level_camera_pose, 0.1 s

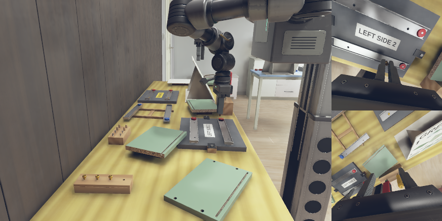R 194 106 1338, 0 100 0, 41 0 91, 64. L 236 304 979, 0 100 0, -3 0 100, 10. Base. Camera 396, 0 30 96, 100 0 0
R549526585500600500541500591064 L559576495500600500497500600010 B500500500

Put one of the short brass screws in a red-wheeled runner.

R548526584 L564581501500600500497500600007
